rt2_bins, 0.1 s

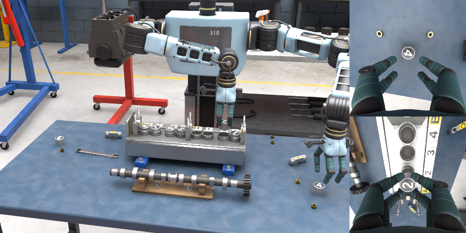R 337 101 960, 0 0 -100, -100 1 0, 12, tips 19 -14 130, 19 14 130, -19 11 130, -19 -11 130. L 479 430 871, 0 0 -100, -97 -25 0, 44, tips 18 30 131, 19 -30 131, -19 -30 131, -19 30 131. Base. Camera 1534 145 1516, -90 -17 -41, -18 98 -1

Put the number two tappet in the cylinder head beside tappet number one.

0 128 128 127 128 128 128 255 128 128 128 128 128 128 128 128 128 128 128 128 128 128 128 128 128 128 153 128 128 128 128 128 128 128 128 128 128 128 128 128 128 128
